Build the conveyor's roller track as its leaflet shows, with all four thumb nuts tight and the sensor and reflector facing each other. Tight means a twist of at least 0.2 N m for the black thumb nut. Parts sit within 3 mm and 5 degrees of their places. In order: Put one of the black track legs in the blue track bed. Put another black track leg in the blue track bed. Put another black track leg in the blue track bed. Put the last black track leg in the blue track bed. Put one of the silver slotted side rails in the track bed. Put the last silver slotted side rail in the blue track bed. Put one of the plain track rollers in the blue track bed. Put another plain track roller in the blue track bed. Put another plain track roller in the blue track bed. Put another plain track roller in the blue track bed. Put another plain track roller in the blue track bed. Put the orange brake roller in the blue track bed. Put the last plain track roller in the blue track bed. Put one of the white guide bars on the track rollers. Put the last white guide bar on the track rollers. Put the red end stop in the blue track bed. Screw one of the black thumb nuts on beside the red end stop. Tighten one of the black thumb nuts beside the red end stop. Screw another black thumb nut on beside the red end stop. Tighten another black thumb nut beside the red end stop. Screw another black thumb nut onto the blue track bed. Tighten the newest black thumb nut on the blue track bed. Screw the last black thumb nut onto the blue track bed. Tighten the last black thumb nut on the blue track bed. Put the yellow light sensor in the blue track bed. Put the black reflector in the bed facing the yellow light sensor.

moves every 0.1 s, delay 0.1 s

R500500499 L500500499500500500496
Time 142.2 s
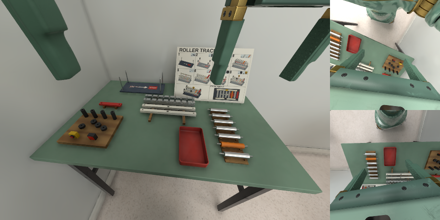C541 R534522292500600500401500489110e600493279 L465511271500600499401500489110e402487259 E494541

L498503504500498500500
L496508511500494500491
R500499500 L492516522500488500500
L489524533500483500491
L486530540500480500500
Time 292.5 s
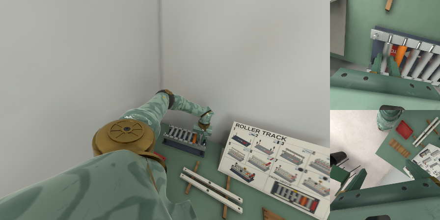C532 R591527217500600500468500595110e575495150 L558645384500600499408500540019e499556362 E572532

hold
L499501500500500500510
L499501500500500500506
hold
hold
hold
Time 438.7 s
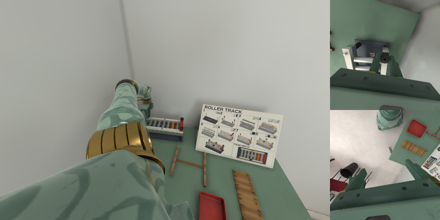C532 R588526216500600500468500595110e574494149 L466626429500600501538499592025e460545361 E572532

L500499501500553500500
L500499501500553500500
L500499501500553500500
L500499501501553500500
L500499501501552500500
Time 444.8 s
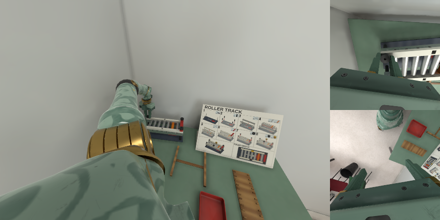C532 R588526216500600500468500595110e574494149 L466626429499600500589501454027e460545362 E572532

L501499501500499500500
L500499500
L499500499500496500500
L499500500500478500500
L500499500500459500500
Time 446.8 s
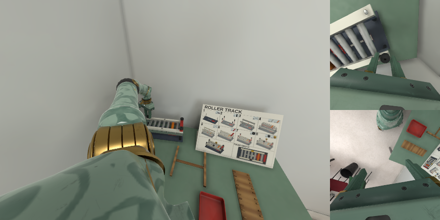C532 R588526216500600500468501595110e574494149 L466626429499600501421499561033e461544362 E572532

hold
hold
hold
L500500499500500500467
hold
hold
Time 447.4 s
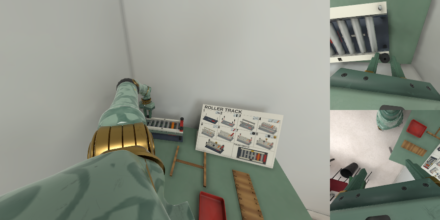C532 R588526216500600500468500595110e574494149 L466626429500600501411500546025e461544362 E572532

hold
L500499500500512500500
L500499500500533500500
L500499500500547500500
L500499500500552500500
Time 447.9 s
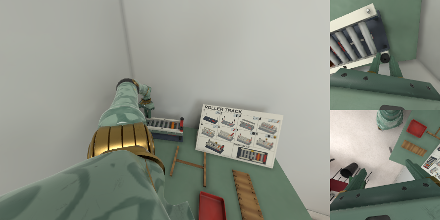C532 R588526216500600500468500595110e574494149 L466626429500600501430499571025e461544362 E572532

L500499500500553501500
L500499500500553501500
L500499500500553500500
L500499500500553500500
L500499501500553500500
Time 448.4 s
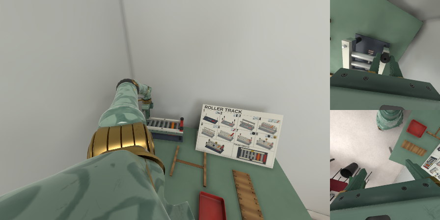C532 R588526216500600500468500595110e574494149 L466626429500600501520499598025e461544362 E572532

L500499501500553500500
L500499501500553500500
L500499501500553500500
L500499501501552500500
L500499501501552500500
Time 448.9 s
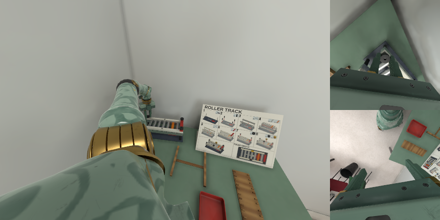C532 R588526216500600500468500595110e574494149 L466626429500600500593500538025e461545362 E572532

L500499501500553500500
L501499501500553500500
L501499501500541499500
L501499501500521499500
hold
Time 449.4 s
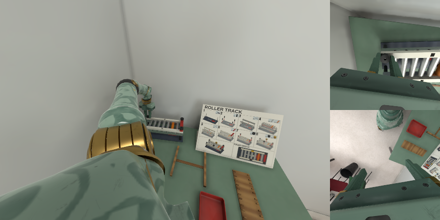C532 R588526216500600500468500595110e574494149 L466626429500600500590500456025e461544362 E572532

hold
L501499501501500500510
L501499501501500500508
hold
hold
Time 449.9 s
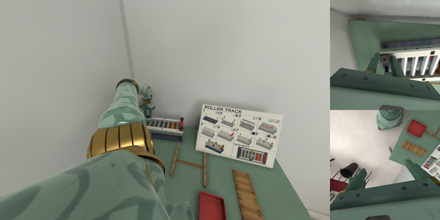C532 R588526216500600500468500595110e574494149 L466626429500600501589501454033e460544362 E572532

L500499500500496500500
L500499500500478500500
L500500500500459500500
L500500500500449499500
L499500499500447499500
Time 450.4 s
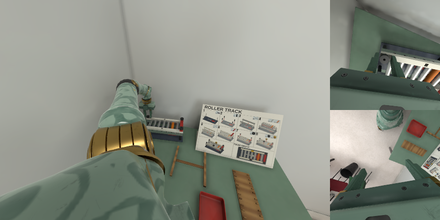C532 R588526216500600500468500595110e574494149 L466626429500600501600500493033e461544362 E572532

L499499499500447500500
L500499500500447500500
L500499500500447500500
L500500499500451500500
L500500499500469500500
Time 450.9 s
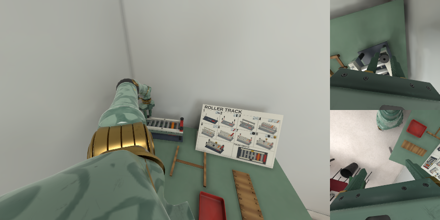C532 R588526216500600500468500595110e574494149 L466626429500600501561499579033e461544362 E572532

hold
L500499500500498500500
hold
hold
L499499500500501500467
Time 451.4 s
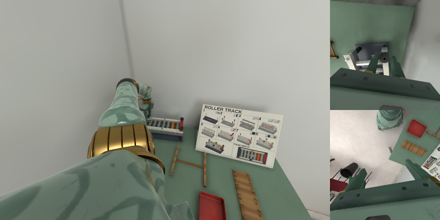C532 R588526216500600500468500595110e574494149 L466626429500600501546499589033e461544362 E572532

hold
L500500501500500500500
hold
L500500501500503500500
L500500501500519500500
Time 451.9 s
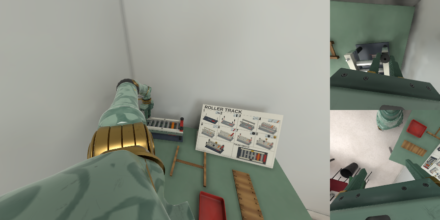C532 R588526216500600500468500595110e574494149 L466626429500600501546499589025e461544362 E572532

L500500501500536500500
L500499501501545500500
L500499501501547500500
L500499501500546500500
L500499501500543500500
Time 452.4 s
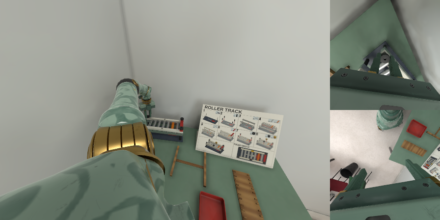C532 R588526216500600500468500595110e574494149 L466626429500600501592500540024e461544362 E572532

L501499501500528500500
hold
hold
hold
L501499500501517499500
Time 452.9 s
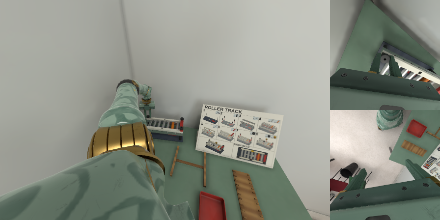C532 R588526216500600500468500595110e574494149 L466626429499600500600501510023e461545362 E572532

L501499500501529499500
L501499500500522500500
hold
hold
hold
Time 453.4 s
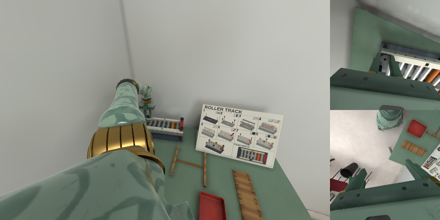C532 R588526216500600500468501595110e574494149 L466626429499600501599501483025e461544362 E572532

L501500500500501500511
hold
hold
L500499500
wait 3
L500490500
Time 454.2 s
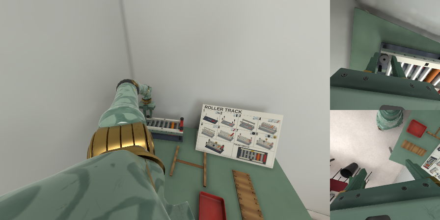C532 R588526216500600500468500595110e574494149 L466626429499600500598501482036e461545362 E572532

L502480498
L512476486
L523478471
L530485460
L533493456
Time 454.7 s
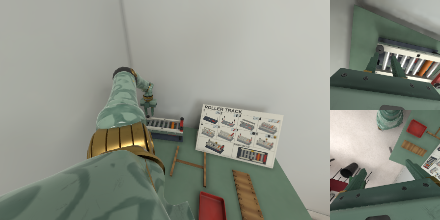C532 R588526216500600499468501595110e574494149 L472617423499600501598501482036e461529360 E572532

L536497455
L537498454
L537498454
L537497454
L537497455e513482493
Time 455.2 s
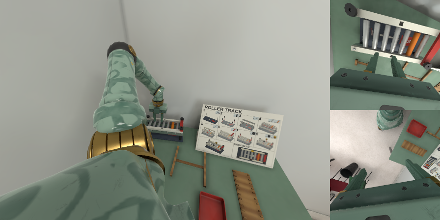C532 R588526216500600499468501595110e574494149 L490615400499600501599501483036e464511354 E572532

L536497455e516484493
L536498455e522484493
L534498457
L527498467
L519499477
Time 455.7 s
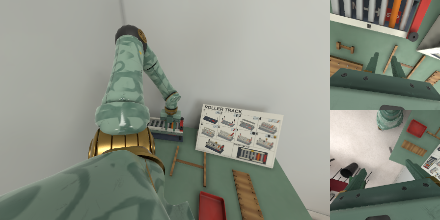C532 R588526216500600499468501595110e573494149 L509614376499600501598501483036e475501350 E572532

L510499488
hold
hold
hold
hold
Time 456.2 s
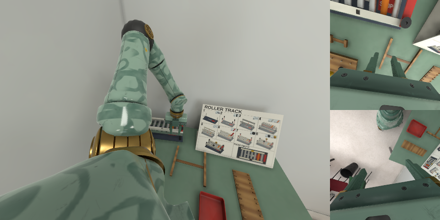C532 R588526216500600500468501595110e573494149 L514614370499600500598501483036e480499349 E572532

hold
L500500501
hold
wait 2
R499497499 L500497500
R499491499e498491499 L499491500e499492499
